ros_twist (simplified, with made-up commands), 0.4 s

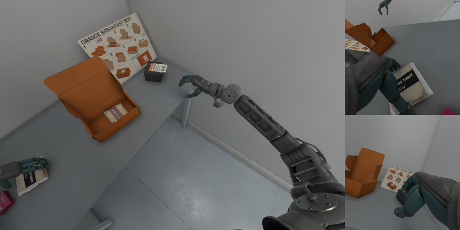R 583 -259 944, 44 51 -74, 75 25 61, 50, tips 15 14 124, 21 79 125, 4 79 126, -13 80 121. L 516 539 825, 5 7 -100, -23 97 6, 96, tips 15 22 118, 21 -116 118, 4 -117 119, -12 -118 115. Base. Camera 220 -27 1435, 45 -20 -87, -41 -91 0

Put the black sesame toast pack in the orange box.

right_twist: {linear: {x: 0.000, y: 0.000, z: 0.000}, angular: {x: 0.00, y: 0.00, z: 0.00}}
right_gripper: {position: 0.050}
right_thumb: {thumb_x: 0.000, thumb_y: 0.000, thumb_z: 0.000}
right_index: {index_x: 0.000, index_y: 0.000, index_z: 0.000}
right_middle: {middle_x: 0.000, middle_y: 0.000, middle_z: 0.000}
right_ring: {ring_x: 0.000, ring_y: 0.000, ring_z: 0.000}
left_twist: {linear: {x: 0.000, y: 0.000, z: -0.020}, angular: {x: -0.01, y: 0.01, z: 0.00}}
left_gripper: {position: 0.096}
left_thumb: {thumb_x: 0.000, thumb_y: -0.006, thumb_z: 0.000}
left_index: {index_x: 0.000, index_y: 0.005, index_z: 0.002}
left_middle: {middle_x: 0.000, middle_y: 0.005, middle_z: 0.001}
left_ring: {ring_x: 0.000, ring_y: 0.003, ring_z: 0.001}
cmd_vel: {linear: {x: 0.000, y: 0.000}, angular: {z: 0.000}}
